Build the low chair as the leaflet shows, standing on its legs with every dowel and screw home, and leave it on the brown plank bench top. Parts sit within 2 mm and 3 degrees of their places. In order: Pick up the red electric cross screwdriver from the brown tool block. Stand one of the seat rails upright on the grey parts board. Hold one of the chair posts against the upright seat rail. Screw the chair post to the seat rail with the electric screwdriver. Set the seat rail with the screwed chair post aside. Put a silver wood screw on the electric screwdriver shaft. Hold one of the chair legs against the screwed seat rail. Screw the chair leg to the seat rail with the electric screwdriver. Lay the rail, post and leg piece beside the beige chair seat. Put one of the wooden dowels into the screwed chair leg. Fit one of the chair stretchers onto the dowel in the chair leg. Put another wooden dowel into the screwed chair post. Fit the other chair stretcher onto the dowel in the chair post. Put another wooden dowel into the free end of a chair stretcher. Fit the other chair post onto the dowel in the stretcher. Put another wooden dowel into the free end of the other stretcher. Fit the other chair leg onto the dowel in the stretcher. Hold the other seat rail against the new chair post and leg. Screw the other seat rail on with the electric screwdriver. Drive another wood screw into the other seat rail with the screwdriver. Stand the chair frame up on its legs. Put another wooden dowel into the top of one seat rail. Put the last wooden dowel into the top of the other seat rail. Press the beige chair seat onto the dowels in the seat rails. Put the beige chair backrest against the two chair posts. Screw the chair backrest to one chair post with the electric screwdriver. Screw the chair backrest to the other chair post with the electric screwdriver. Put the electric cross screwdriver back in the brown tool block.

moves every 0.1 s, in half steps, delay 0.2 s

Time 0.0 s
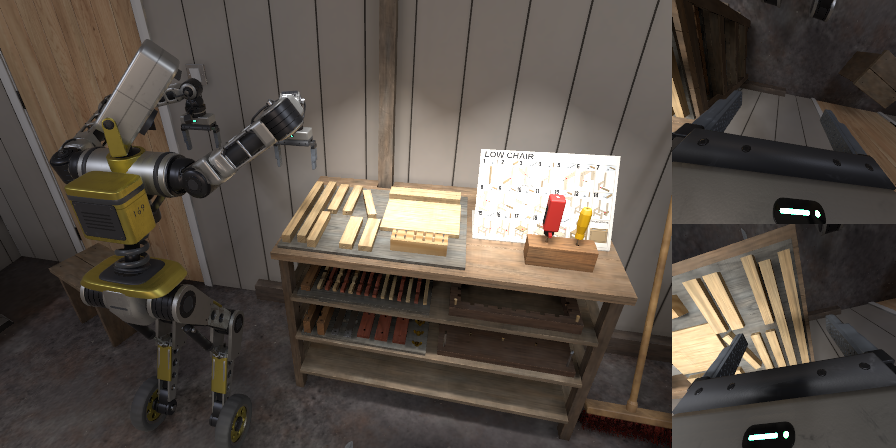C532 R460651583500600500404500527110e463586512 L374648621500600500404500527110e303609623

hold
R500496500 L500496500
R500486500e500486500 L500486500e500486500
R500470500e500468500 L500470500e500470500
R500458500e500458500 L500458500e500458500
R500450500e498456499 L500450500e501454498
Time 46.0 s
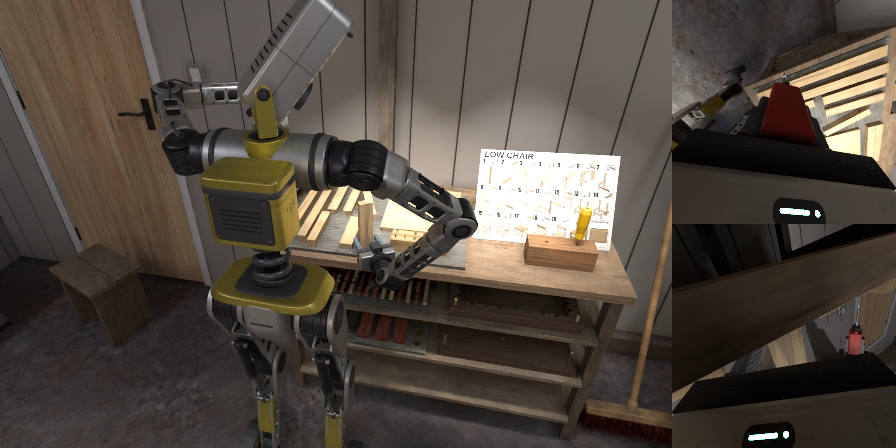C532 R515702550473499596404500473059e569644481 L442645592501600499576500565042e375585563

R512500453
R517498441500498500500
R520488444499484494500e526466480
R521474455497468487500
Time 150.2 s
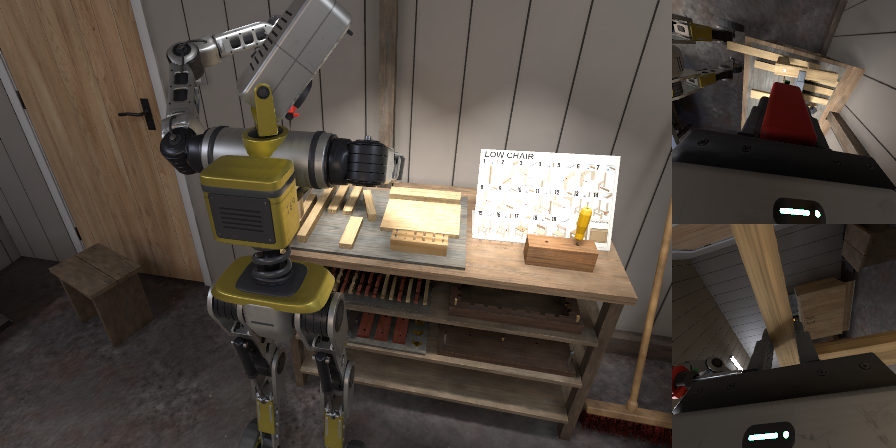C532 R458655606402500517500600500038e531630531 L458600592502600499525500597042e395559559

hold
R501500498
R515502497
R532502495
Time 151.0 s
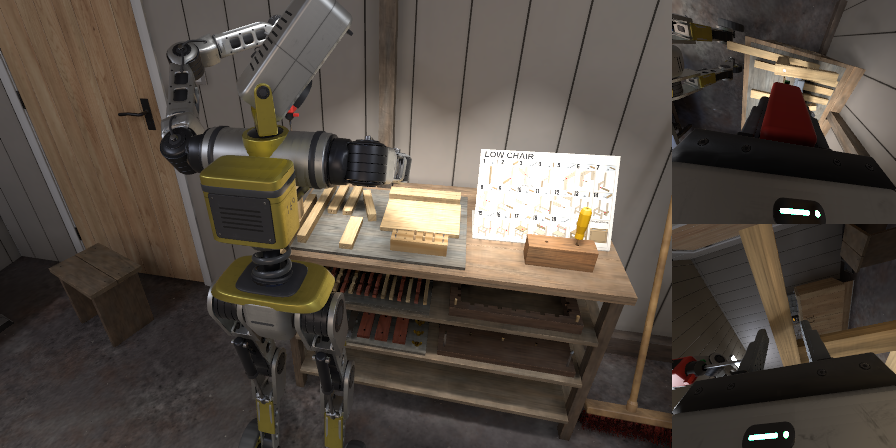C532 R467655604402500518500600499046e537630529 L458600592502600499525501597042e395559559

R507430495
R497410500
R497402503
R499410504
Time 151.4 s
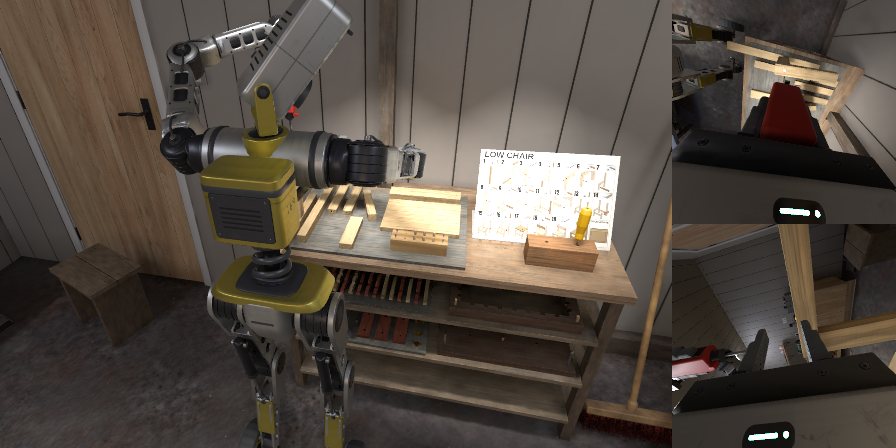C532 R470641603402500517500600500046e547624527 L458600592502600499525501597042e395559559

R499436502
R497462500
R497482500
hold
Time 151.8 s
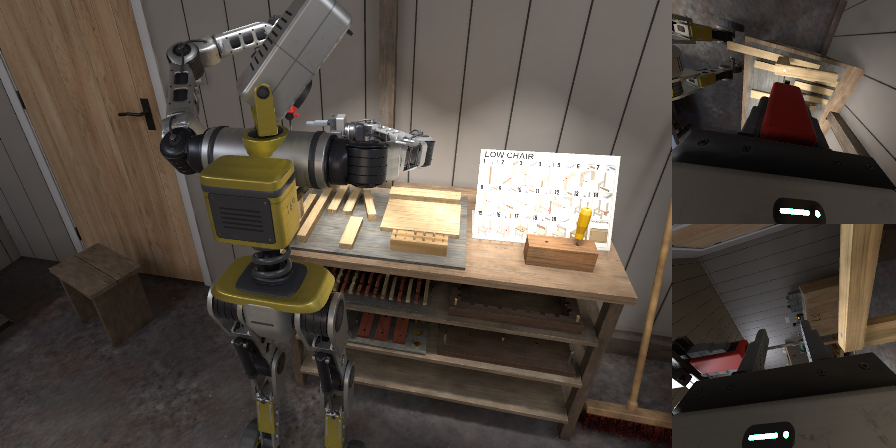C532 R469627604402500517500600499046e550617528 L458600592502600499525501597042e395559559

hold
B500500501
R500500500 B500500507
B500500518
B500500531
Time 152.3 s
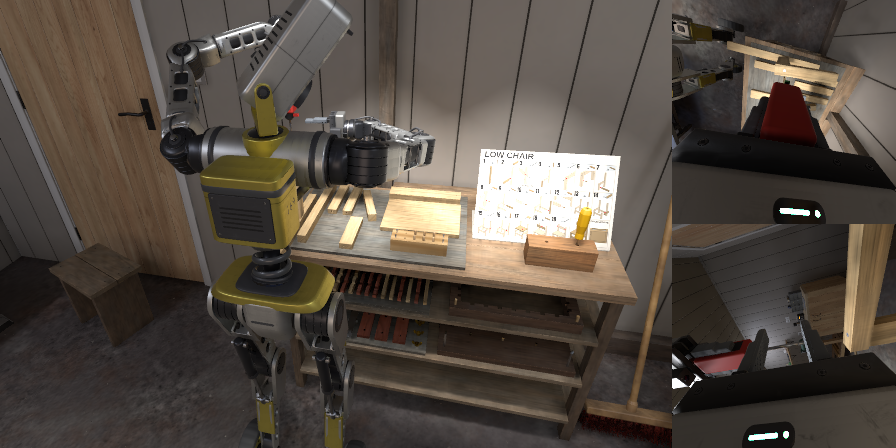C532 R468626604401500517500600500046e550616529 L457600592502600499524501597042e394559558

L496498499 B500500543
R497500500 B500500553
B500500560
B500500567
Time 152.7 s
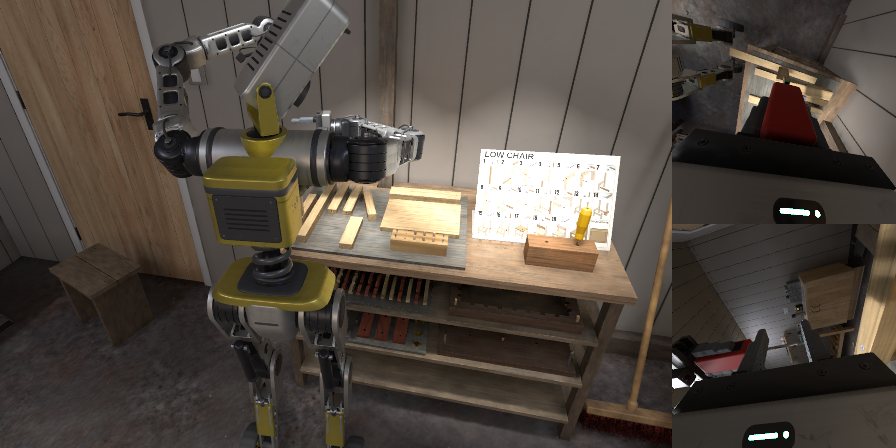C532 R451626605400500504500600499046e541616540 L442600592502600499512501599042e383559550

R498500499 B500500572
L498498499 B500500574
B500500575
B500500573
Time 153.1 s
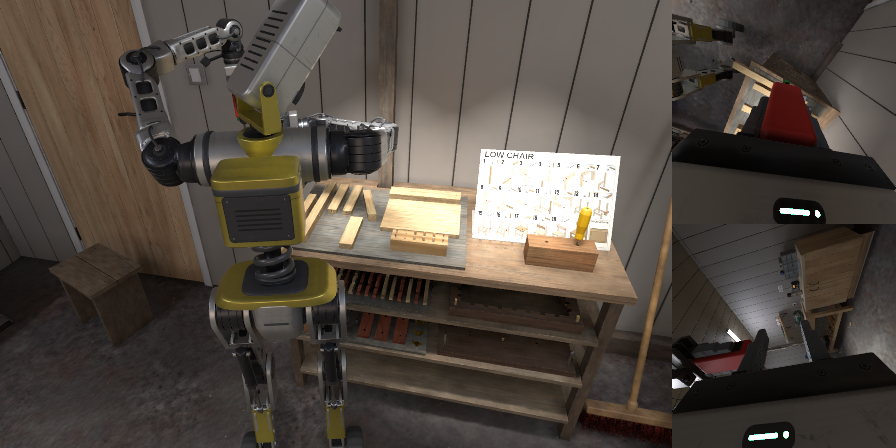C532 R421626600402500482500600500046e524616557 L415600586502600500490500600042e368559533

B500500569
B500500564
B500500556
B500500547
